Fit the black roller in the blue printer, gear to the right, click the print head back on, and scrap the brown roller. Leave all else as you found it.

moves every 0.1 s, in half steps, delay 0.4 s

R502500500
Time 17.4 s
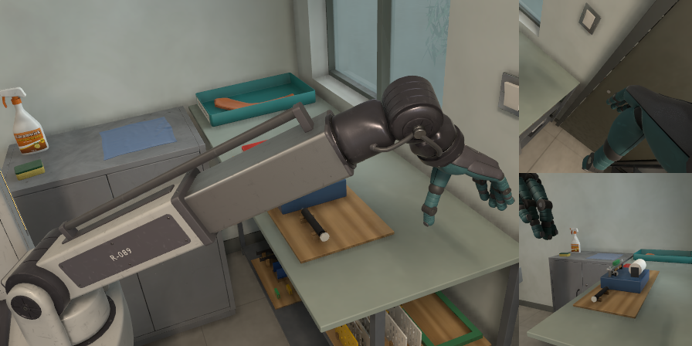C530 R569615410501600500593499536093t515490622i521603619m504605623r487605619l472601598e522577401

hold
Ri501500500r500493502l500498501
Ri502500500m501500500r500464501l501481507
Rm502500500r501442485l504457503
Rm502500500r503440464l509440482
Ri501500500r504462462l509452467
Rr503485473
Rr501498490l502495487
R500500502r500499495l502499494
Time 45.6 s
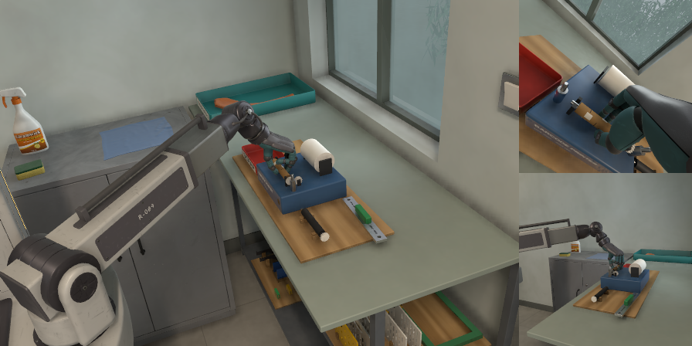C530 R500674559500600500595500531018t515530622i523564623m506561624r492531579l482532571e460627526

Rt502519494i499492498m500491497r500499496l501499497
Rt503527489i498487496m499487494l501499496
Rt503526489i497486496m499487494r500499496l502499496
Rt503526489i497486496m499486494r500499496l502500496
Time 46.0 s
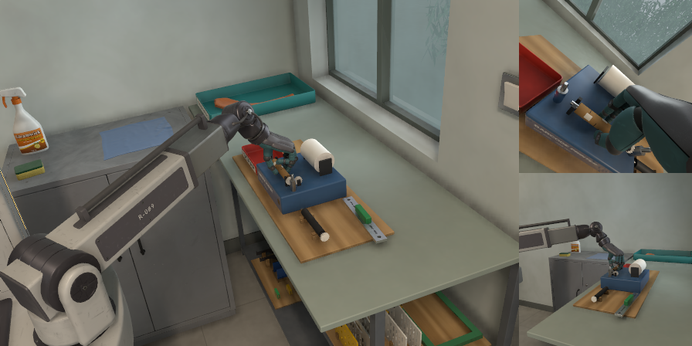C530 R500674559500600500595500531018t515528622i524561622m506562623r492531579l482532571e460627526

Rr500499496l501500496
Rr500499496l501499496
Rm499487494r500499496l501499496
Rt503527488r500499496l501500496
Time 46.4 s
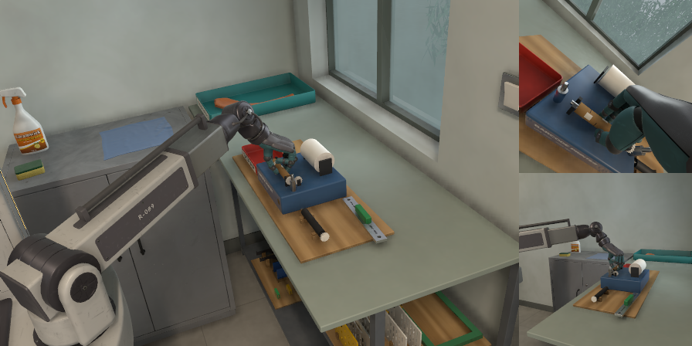C530 R500674559500600500595500531014t515531622i524560622m506560622r492530575l483531566e460628526

R502492498r500499496
R502482498r500499496l500500498
R502464498
R504444497r500500497l500501499
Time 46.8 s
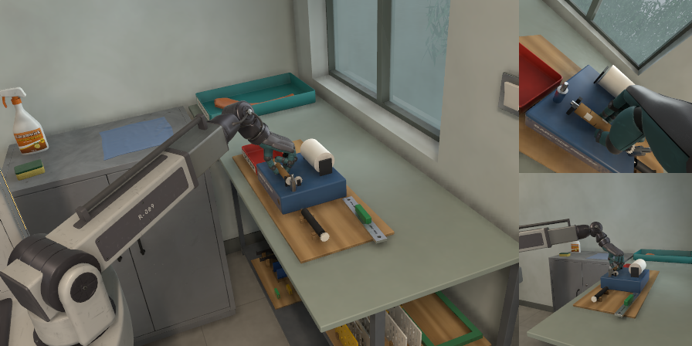C530 R500674559500600500595500531014t515531622i523559622m506560623r492529571l484530561e460628526

R510440488
R522448473
R540466452r499501497
R555484432
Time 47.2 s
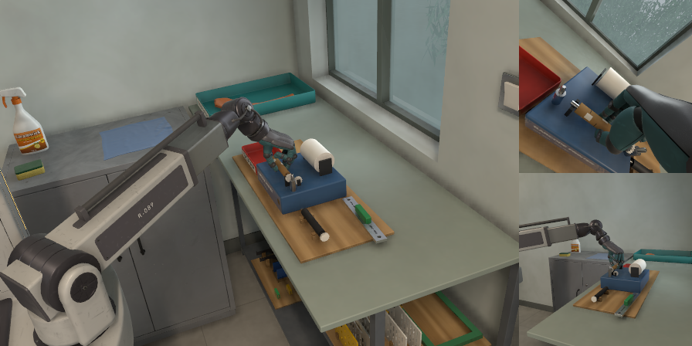C530 R500670559500600500595500531013t515531622i523559622m506560623r492528567l484530558e460624526

R563496420
R567498414
R569500414
R569500414
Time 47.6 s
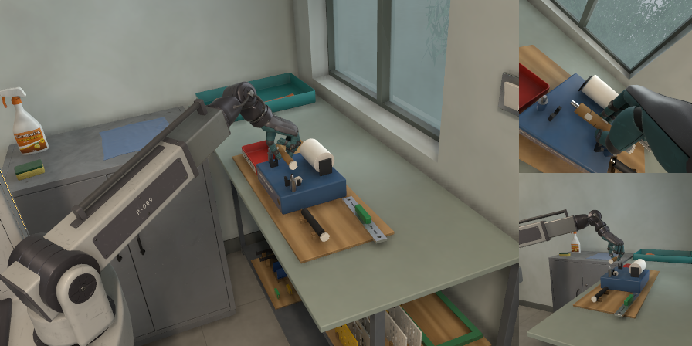C530 R505659553500600500595500531013t515531622i523559622m506560623r492528565l484531557e464615522

R565510416
R560524423
R548548439
R532576457
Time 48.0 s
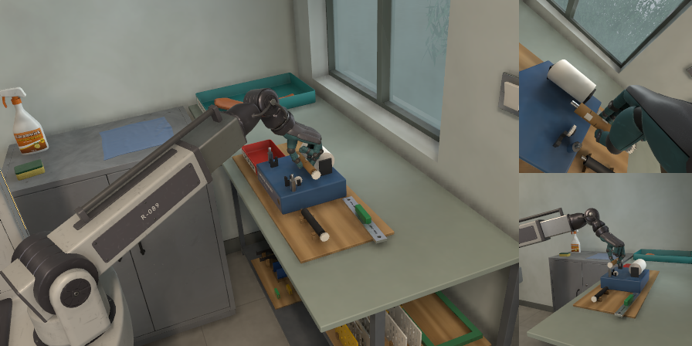C530 R519658535500600500595500532013t515531622i523559622m506560623r492529564l483532556e476615506

R517592477
R507594491
R502582498
R500562500
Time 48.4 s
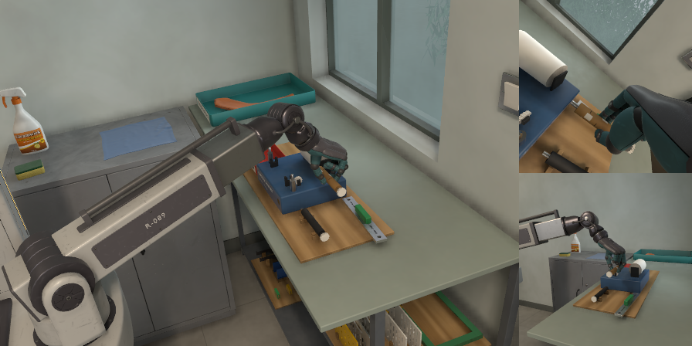C530 R531664519500600500595500532013t515531622i523559622m506560623r492529564l483532556e486620493

R500542500
R500528498t502526489i499488496
R502516498t501513496i500494499m500494498r500500499
Rt501500500i499500500m500501500r500500501l500500501
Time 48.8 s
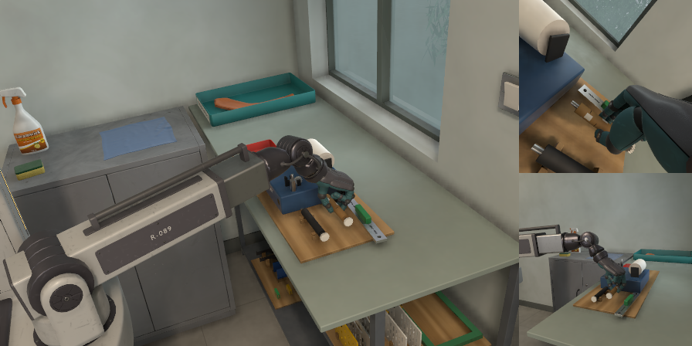C530 R534684516500600500595500531013t515531622i523559622m506560623r492529564l483532556e487636490

Rt500499500i499501500r499500500l499500500
Ri499501500r500500499l500500499
Rt500499500m500500499r500500499l501500500
Rt500498500i500501500m500501500r501500500l501500501
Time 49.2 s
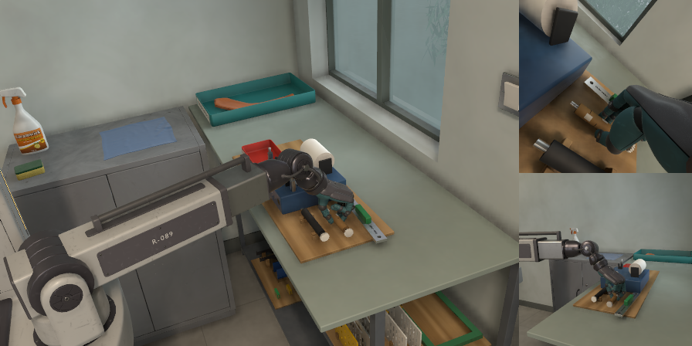C530 R534691516500600500595500531014t515530622i524559622m506560623r492529564l483532556e487642490

Rt500495500i500505500m500506500r500500502l500500502
Rt500494500i501508500m500508500r499501505l500499506
Ri501506500m500506500r499501506l499500510
Rt501497500m500502500l500499508
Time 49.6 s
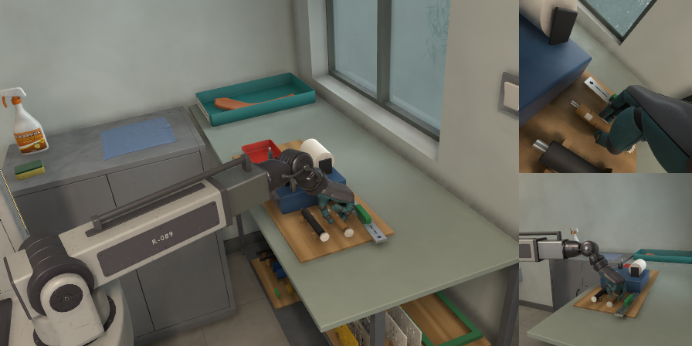C530 R534691516500600500595500531017t515529622i523562623m506562623r492529565l483531556e487642490

Rt501500500r500501503l500501507
Rt500502500r500502506l500502507
Rt500508499i500499500m500497499r500501504l500502505
Rt501517496i499494499m500492498r500500499l501501500
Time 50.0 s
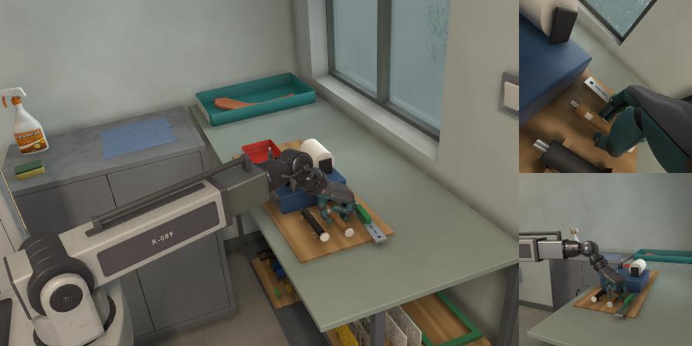C530 R534691516500600500595500531029t515524622i523569623m506569623r491529570l483531561e487642490

Rt500499500i500501500m500501500r500500499l501500499
R502496500t500491501i500505500m500507501r500500501l500500502
R502488500t500486502i501507501m500509501l500501502
R502476500t500493501m500505501l500501502
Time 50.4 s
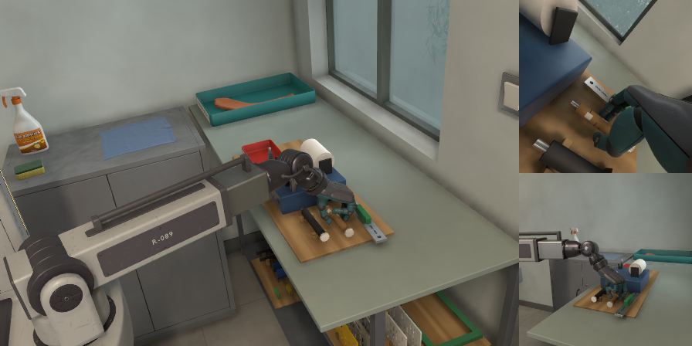C530 R534691516500600500595500531028t515526622i524569623m506568623r491531577l482532569e487642490

R502458498t500498500i500502500m500502500
R495444497
R485442494
R468452488
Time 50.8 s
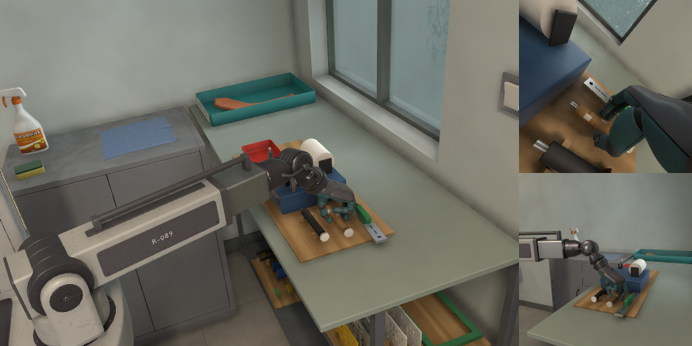C530 R534690516500600500595500531033t515524622i524572623m506572623r492531578l482532570e487641490

R451470481m500499500
R442488478
R449502481
R464510487
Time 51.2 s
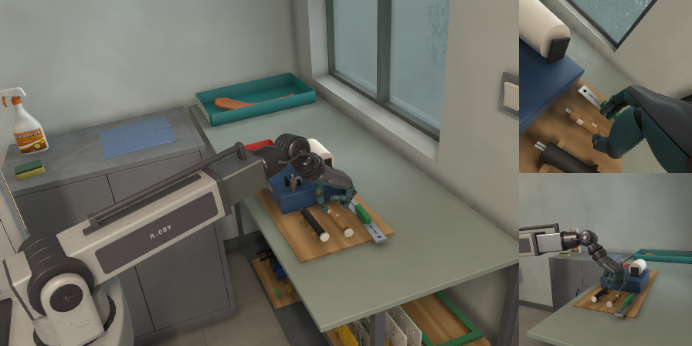C530 R532679516500600500595500531037t515522622i524573623m506574623r492531578l482533570e486632490

R483514492
R495514497
hold
R502502500
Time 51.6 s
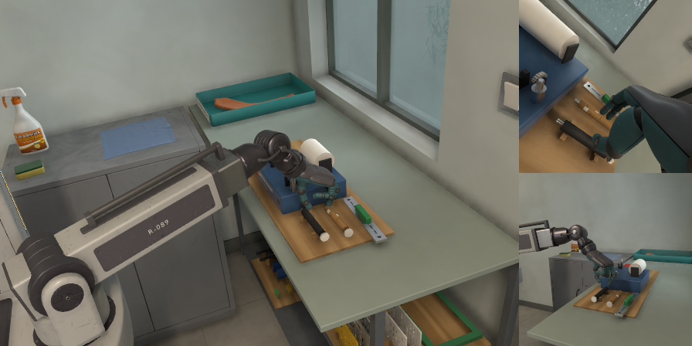C530 R520675512501600500595499531037t515522622i524574623m506573623r492531578l482533570e474629485

hold
hold
hold
R502510498t500503500i500498500m500497500
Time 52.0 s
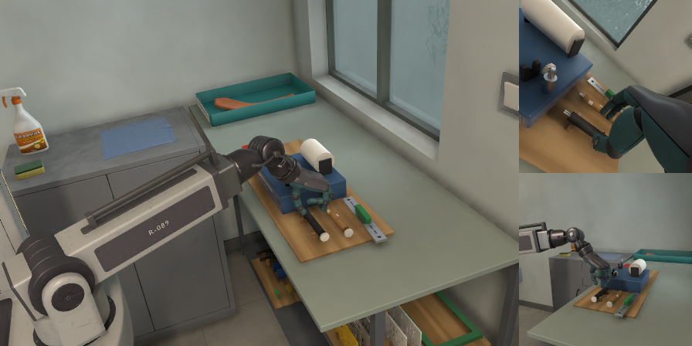C530 R518678511500600500595500531036t515522622i524574623m506573623r492531578l482533570e472631484

R502522498t500504500i500496500m500496500
R502536498
R502542498500498500500t500503499i500499500
R502538500t501511497i499496499m500494498r500499497l501499498
R500528500t499500500i500501500m500499500r500500499l500500501
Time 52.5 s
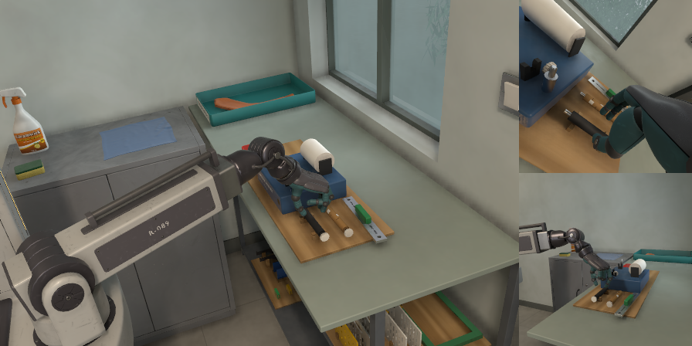C530 R518679511500600500595500531034t515523622i524572623m506571623r492531578l482533570e472632484

R500514498t500508498i500496499m500495498r500500498l501500499
Rt501515495i499492498m500492497r500499496l501499497
Rt500496502i500500501m500503501r500500501l500500501
R504500499i501506501m500504502
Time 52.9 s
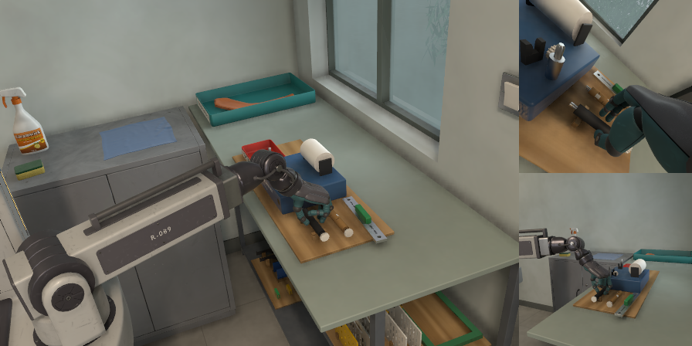C530 R518687511500600500595500532022t516530620i523568622m506566622r492531577l482532569e472638484

Rt500501501i501505501m500501501r500501502
Rt501516495i499495499m500491498r500500497l501500498
Rt503526490i498488498m499486495r500499496l502499496
Rt500499501i500499501m500500501r500500501l501501501
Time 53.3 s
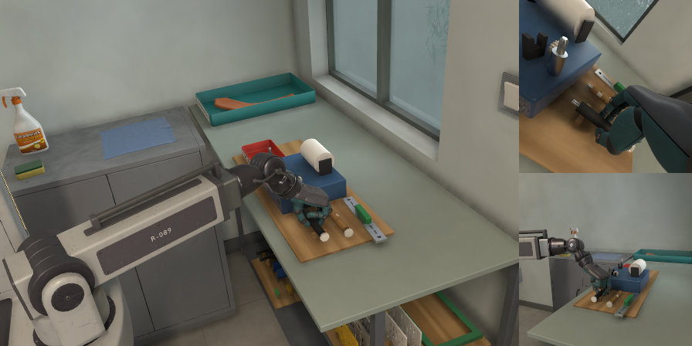C530 R517688511500600500595500532020t515530621i523566623m506566622r492531577l482531569e471640484

Rt500498501i501504501l500501503
Rt501508498i500499500m500496499r499500500l500501502
Rt502520492i499492497m500491496r500499496l501499497
Rt503526488i499488496m499488494
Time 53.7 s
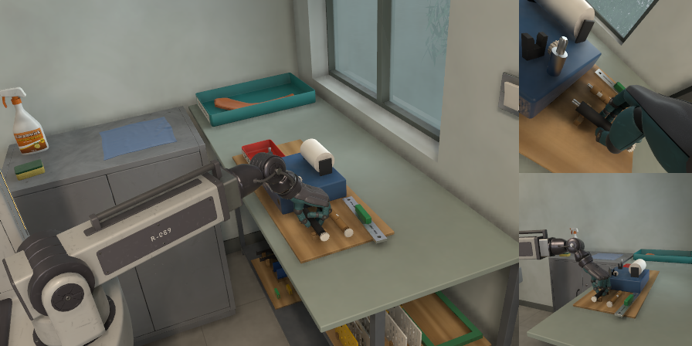C530 R517689511500600500595500532015t515533621i522564622m506563622r492531575l482531567e472640484

Rr500499496l502499496
Rt503525490i499491498m499487495r500499496l502500496
Rr500499496l501500496
Rt503524489r500499496l501499496
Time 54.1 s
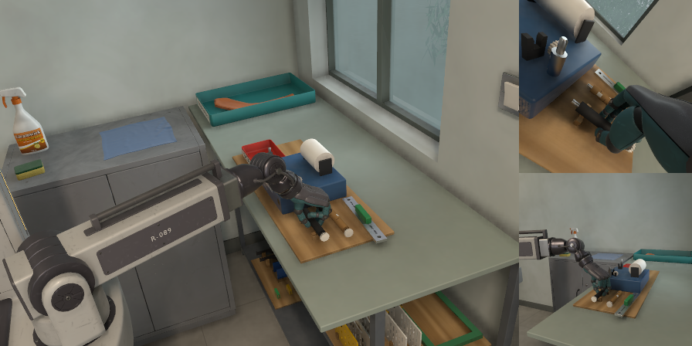C530 R517689511500600500595500532014t515533621i523563622m506562622r491530576l482531568e472640484

R504498499r500499496l500499496
R504488499r500499496
R504474499r500499496
R502450500i499490497r500500496l501501498
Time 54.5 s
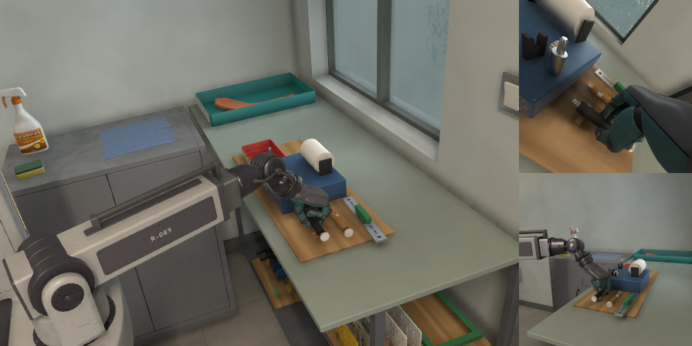C530 R517688511500600500595500532013t515534621i523563622m506562622r492529572l483531562e472640484

R502426500
R499408506
R496402517t501523490i499489497m500486494r500500497
R489416538
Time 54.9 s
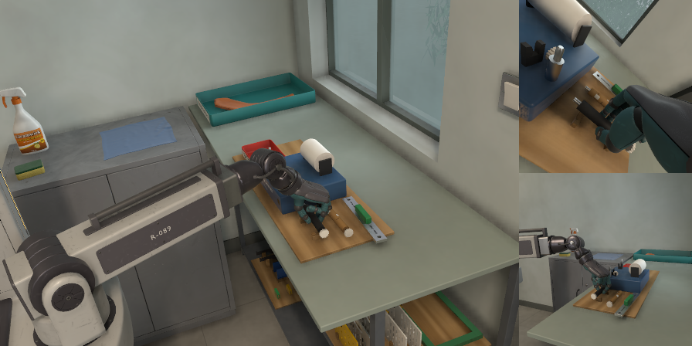C530 R518684511500600500595500532013t516535621i523564622m506562623r492528567l483530559e472638484

R480440561
R474468585
R467488598
R466498604
